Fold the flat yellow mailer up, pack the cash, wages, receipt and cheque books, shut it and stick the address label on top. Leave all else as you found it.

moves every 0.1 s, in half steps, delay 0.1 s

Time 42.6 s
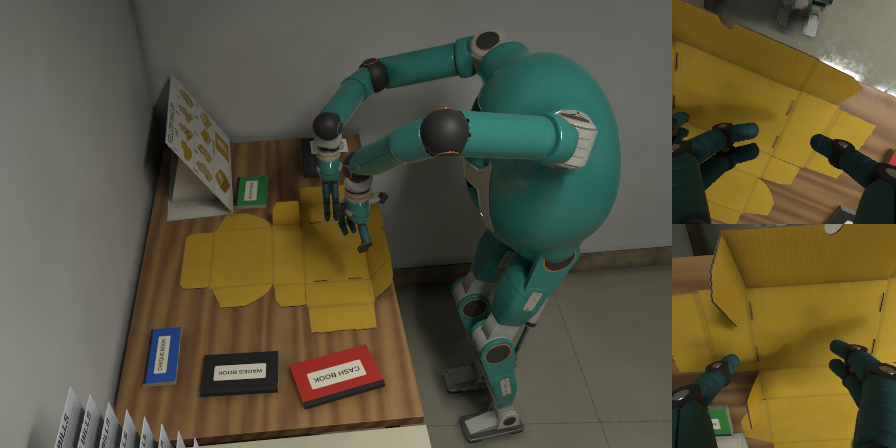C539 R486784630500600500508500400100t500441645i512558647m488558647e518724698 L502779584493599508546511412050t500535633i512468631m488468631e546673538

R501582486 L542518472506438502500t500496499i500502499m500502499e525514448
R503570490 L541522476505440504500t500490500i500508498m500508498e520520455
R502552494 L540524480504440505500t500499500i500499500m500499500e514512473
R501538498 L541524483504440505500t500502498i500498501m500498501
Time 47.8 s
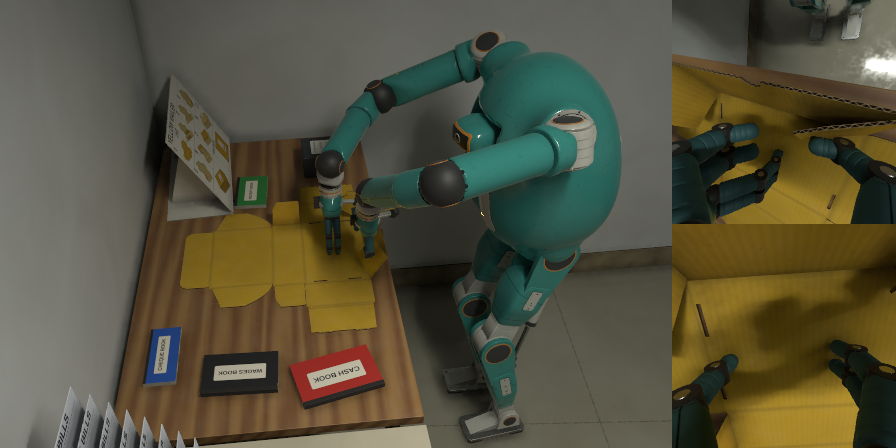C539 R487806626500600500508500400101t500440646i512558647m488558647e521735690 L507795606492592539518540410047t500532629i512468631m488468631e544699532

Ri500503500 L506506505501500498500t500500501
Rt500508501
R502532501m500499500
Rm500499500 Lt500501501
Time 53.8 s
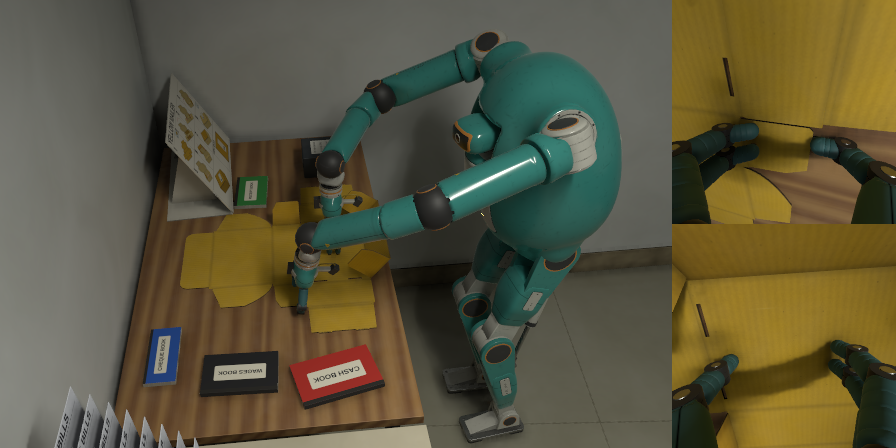C539 R487806626499600500508500400100t500441645i512558647m488558647e521735690 L466808567481597518505520402049t500535630i512468631m488468631e542720542

L497492508507502500500t500496501
Rt500510502 L497482508512502501500
L497474508516504502500
L495470509519504502500t500494499
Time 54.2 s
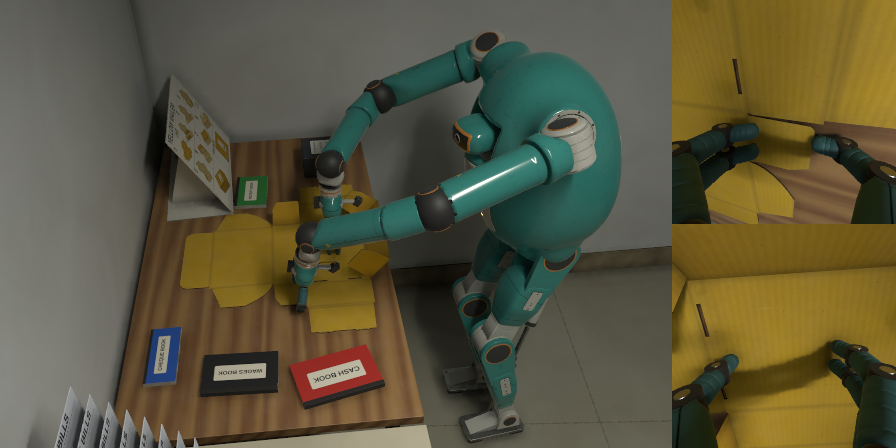C539 R487806626499600500508500400100t500441646i512558647m488558647e521735690 L466805567481595523504524403051t500536632i512468631m488468631e542719539

L495466516516504499500
L495462524510502500500t500493499
Rm500502500 L494458538
L494458551
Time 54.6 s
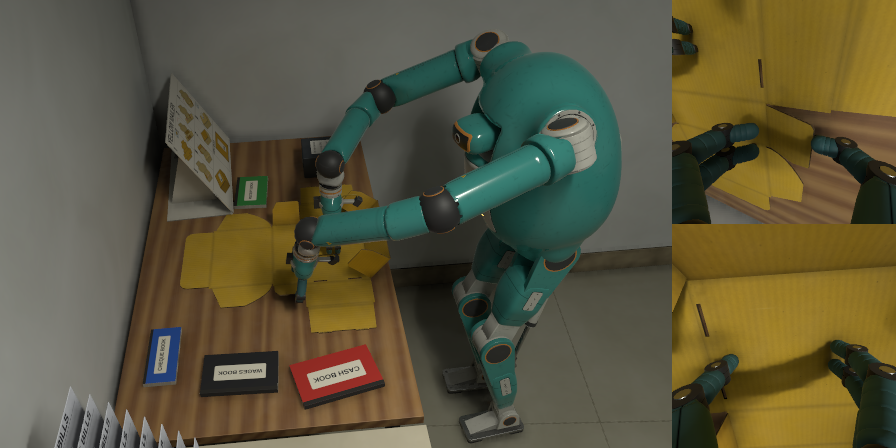C539 R487806626499600500508500400100t500440646i512558647m488557647e521735690 L465796570480593531503532405050t500535631i512468631m488468631e544715535

Ri500498501 L494466564e487472520
R502534501 L494478571504502498500t500495501e484480528
Ri500498500 L494494574507502498500e484498531
Rt500509501 L495510569511502499500t500500502e488516529
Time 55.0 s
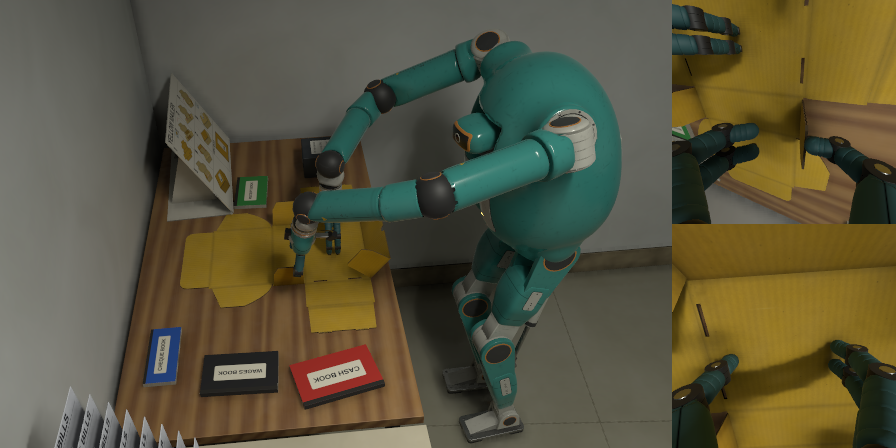C539 R487806626499600500508500400101t500441646i512558647m488558647e521735690 L464788582480592532502533406043t500528629i512468631m488468631e542710538

L496526565513502500500t500503503
L495538556514502501500t500505502
Ri500498501 L493544548514502501500t500504501
Rm500502500 L495552539513502500500t500504500
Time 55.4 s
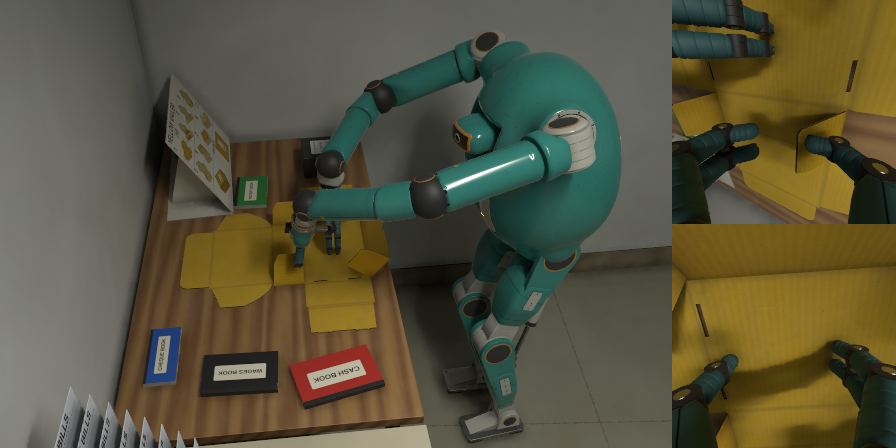C539 R487806626499600500508500400101t500440645i512558646m488558646e521735690 L463795596481589542500543410045t500530631i512468631m488468631e539718546

L494550528
L495542516504500501500t500503500
Rt500509502 L497524508502500501500
L497512500t500502500
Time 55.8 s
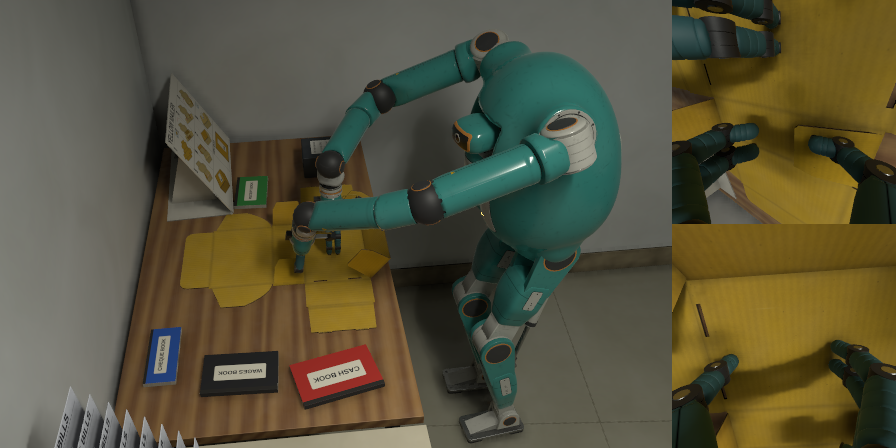C539 R487806626499600500508500400101t500440645i512558646m488558646e521735690 L463803601481587545499546411048t500533631i512468631m488468631e540725552

hold
hold
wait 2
Ri500498502
L497506500
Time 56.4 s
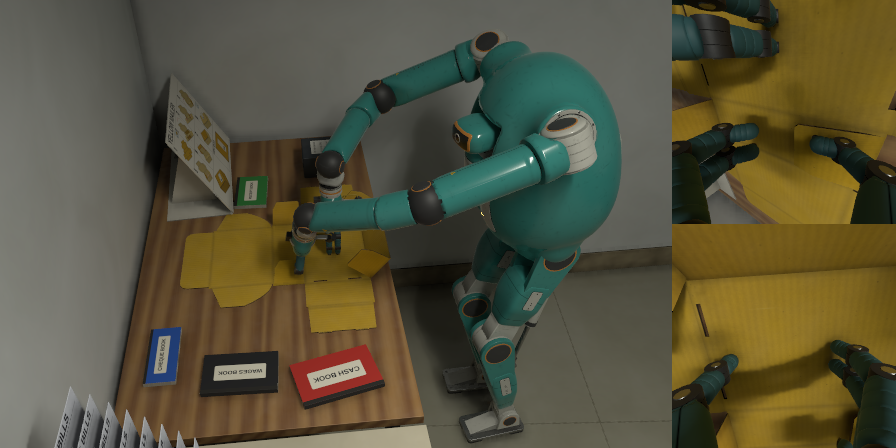C539 R487806626499600500508500400101t500440646i512558646m488558646e521735690 L463803600481587545499546411049t500534631i512468631m488468631e540725552

hold
Ri500498501m500500501 Lt500500501
Rm500499500
hold
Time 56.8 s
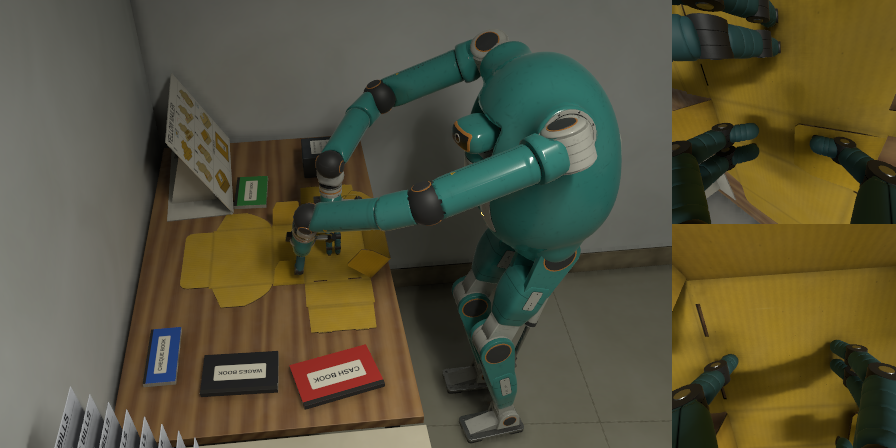C539 R487806625499600500508500400102t500440646i512558647m488559647e521735690 L463803600481587545499546411049t500534632i512468631m488468631e540725552

L497496498t500499500
Rt500510502m500499500 L498482493
L497466478496500499500
L500458454491498498500e498452463
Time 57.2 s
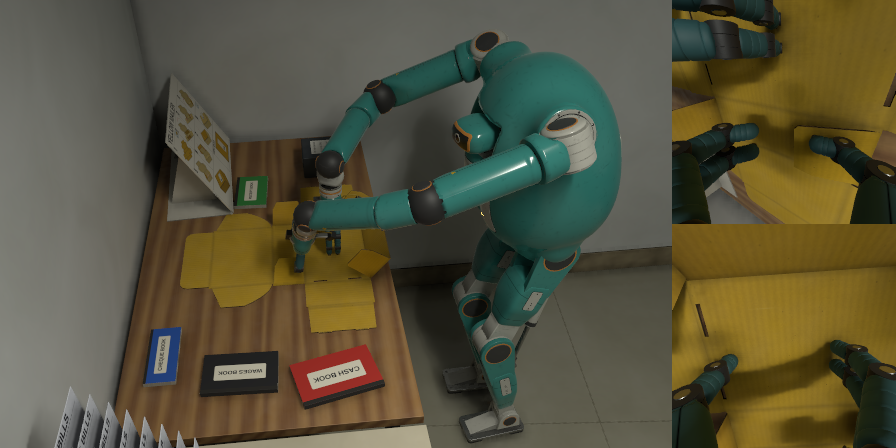C539 R487806625499600500508500400101t500440646i512558647m488558647e521735690 L463800599481587545499546411048t500533632i512468631m488468631e540724550

L507456435488498499500
Rt500511501 L516454424490498497500t500500498
L528458418491498495500
L538460411494500495500e532450422
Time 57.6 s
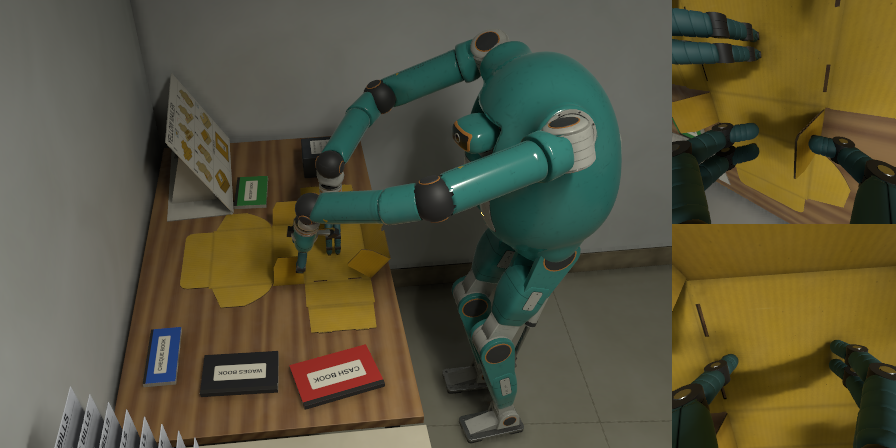C539 R487806625499600500508500400101t500440646i512558646m488559646e521735690 L466789585481591538501539408048t500533631i512468631m488468631e541713539

L549478409493500492500
L555502409490500487500
L558520408488500483500
Rm500499500 L557526405487500485500e532488459
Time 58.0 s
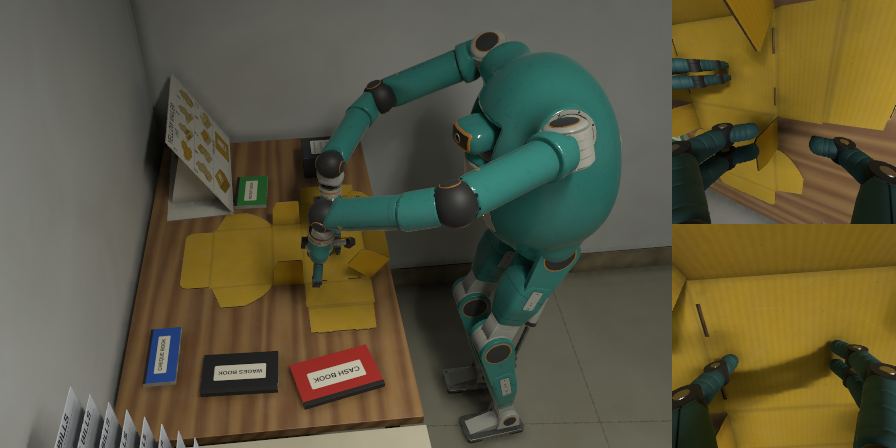C539 R487806625499600500508500400101t500440645i512558646m488559646e521735690 L480787563488595530504531405048t500533630i512468631m488468631e551704521

L555526411487498485500
L553526417488498486500
Rt500511502m500499500 L546536434491500488500
L534548456493500492500
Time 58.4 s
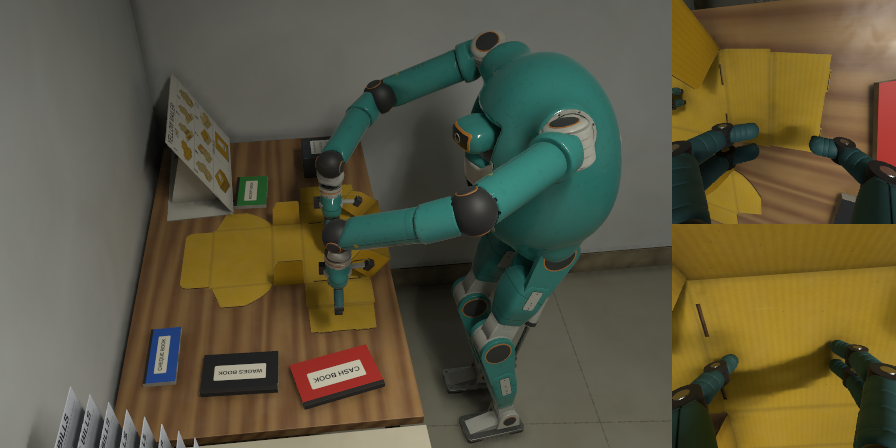C539 R487806626499600500508500400101t500440645i512558646m488558646e521735690 L491791547496597523508523403048t500533630i512468631m488468631e557703515

Rm500498501 L524552475
L515544487e502514497
L508528493
L501514498
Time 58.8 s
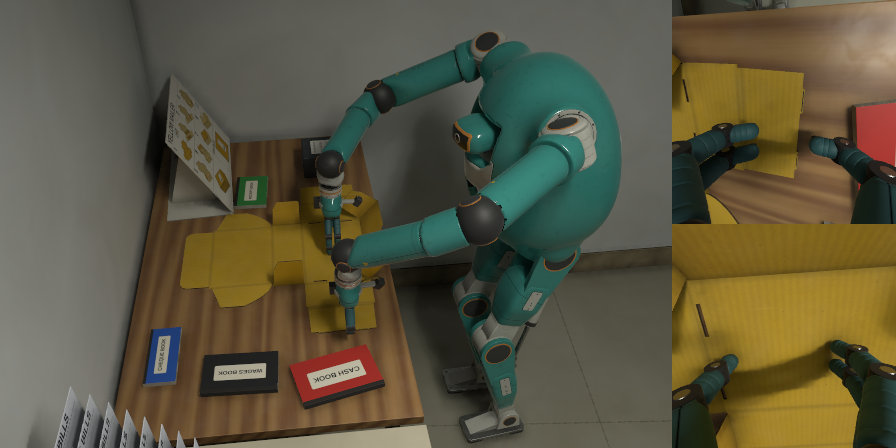C539 R487806625499600500508500400101t500440645i512558646m488558647e521735690 L496801542498598520508520402048t500533630i512468631m488468631e559706512

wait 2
Rm500499500
hold
R502534504500498497500 L500502500501498498500 B501503497
R502534504498496499500 L506502502 B501506494
R504534505498494499500t500511502 L509504502500496500500 B502509491
